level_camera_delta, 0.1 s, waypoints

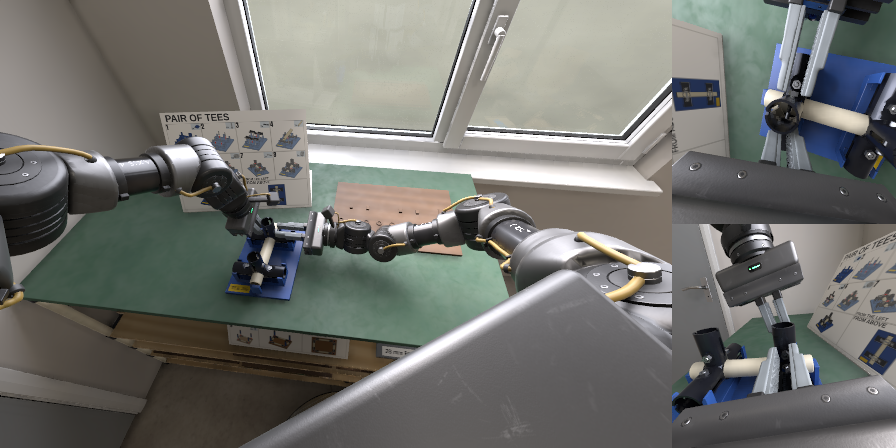R -151 572 447, -99 0 11, 11 -15 98, 15. L -212 571 453, 11 96 25, -11 26 -96, 8. Base. Camera 654, 0 77 63, 100 0 0

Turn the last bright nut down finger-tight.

R500500499533500496494 L501499501500501500492 B500500500
